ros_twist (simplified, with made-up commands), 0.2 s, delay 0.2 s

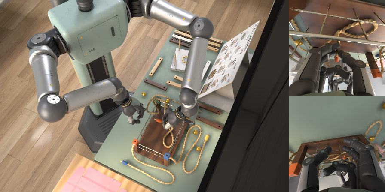R 410 3 95, 22 27 -94, -50 86 13, 26, tips 0 -23 145, 23 24 147, 0 21 147, -23 -21 97. L 499 96 78, -38 -27 -88, 56 -83 1, 3, tips 0 12 146, 23 -1 142, 0 -9 146, -23 22 98. Base. Camera 1058 -304 1442, -46 25 -85, 55 83 -6

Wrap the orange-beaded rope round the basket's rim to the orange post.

right_twist: {linear: {x: -0.015, y: 0.059, z: -0.018}, angular: {x: 0.37, y: 0.16, z: 0.02}}
right_gripper: {position: 0.027}
right_thumb: {thumb_x: 0.000, thumb_y: 0.000, thumb_z: 0.000}
right_index: {index_x: 0.000, index_y: 0.000, index_z: 0.000}
right_middle: {middle_x: 0.000, middle_y: 0.000, middle_z: 0.000}
right_ring: {ring_x: 0.000, ring_y: 0.000, ring_z: 0.000}
left_twist: {linear: {x: -0.006, y: -0.008, z: 0.006}, angular: {x: -0.01, y: 0.05, z: -0.11}}
left_gripper: {position: 0.000}
left_thumb: {thumb_x: 0.000, thumb_y: 0.000, thumb_z: 0.000}
left_index: {index_x: 0.000, index_y: 0.000, index_z: 0.000}
left_middle: {middle_x: 0.000, middle_y: 0.000, middle_z: 0.000}
left_ring: {ring_x: 0.000, ring_y: 0.000, ring_z: 0.000}
cmd_vel: {linear: {x: 0.000, y: 0.000}, angular: {z: 0.00}}
